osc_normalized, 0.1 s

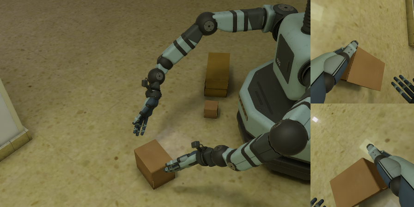R 626 45 196, -20 93 -29, 71 -7 -71, 25, tips 47 87 62, 22 121 81, 3 129 85, -15 119 85. L 547 172 197, 48 -87 -5, -55 -34 76, 25, tips 47 -87 63, 22 -121 81, 3 -128 86, -15 -122 82. Camera 587 1029 1176, 1 -75 -66, -99 6 -8

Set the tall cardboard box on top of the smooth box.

[-0.009, 0.012, -0.103, 0.003, -0.009, 0.001, 0.40, 0.000, 0.000, 0.000, 0.000, 0.000, 0.000, 0.000, 0.000, 0.000, 0.000, 0.000, 0.000, 0.004, -0.011, -0.101, 0.000, 0.000, 0.000, 0.39, 0.010, 0.002, -0.007, 0.000, 0.000, 0.000, 0.000, 0.000, 0.000, 0.000, 0.000, 0.000]
